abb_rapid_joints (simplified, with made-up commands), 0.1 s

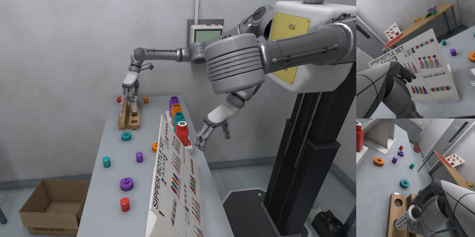R joints 39 44 -21 65 80 -72 -55, 713 -399 133, 0 0 -100, 50 87 0, 25, tips 15 28 134, 26 70 136, 7 69 135, -11 43 67. L joints 83 42 -100 138 -137 98 -42, 403 139 207, 0 0 -100, -94 -34 0, 104, tips 9 10 133, 25 -112 135, 6 -113 135, -11 -113 131. Torso joints 861. Base. Camera 623 790 696, -12 -85 -51, -99 14 1
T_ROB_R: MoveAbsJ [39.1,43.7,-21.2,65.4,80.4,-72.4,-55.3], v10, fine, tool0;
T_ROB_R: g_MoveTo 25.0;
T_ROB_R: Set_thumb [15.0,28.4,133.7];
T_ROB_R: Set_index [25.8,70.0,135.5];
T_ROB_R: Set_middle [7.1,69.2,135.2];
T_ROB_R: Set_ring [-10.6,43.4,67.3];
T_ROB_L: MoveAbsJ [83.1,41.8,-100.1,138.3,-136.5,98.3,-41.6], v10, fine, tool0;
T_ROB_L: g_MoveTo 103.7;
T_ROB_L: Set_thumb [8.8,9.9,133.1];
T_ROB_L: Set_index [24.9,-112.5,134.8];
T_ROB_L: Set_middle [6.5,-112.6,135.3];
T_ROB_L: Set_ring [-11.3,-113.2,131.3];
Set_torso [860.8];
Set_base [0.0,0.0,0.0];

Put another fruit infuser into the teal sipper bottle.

T_ROB_R: MoveAbsJ [39.4,44.0,-21.0,65.7,80.6,-72.9,-54.8], v80, fine, tool0;
T_ROB_R: g_MoveTo 10.5;
T_ROB_R: Set_thumb [15.4,41.4,130.3];
T_ROB_R: Set_index [24.6,62.0,133.5];
T_ROB_R: Set_middle [6.7,61.3,132.4];
T_ROB_R: Set_ring [-10.6,43.4,64.3];
T_ROB_L: MoveAbsJ [83.1,41.8,-100.1,138.2,-136.5,98.2,-41.7], v10, fine, tool0;
T_ROB_L: Set_middle [6.5,-112.5,135.3];
T_ROB_L: Set_ring [-11.4,-113.2,131.3];
Set_base [-0.1,0.1,0.0];
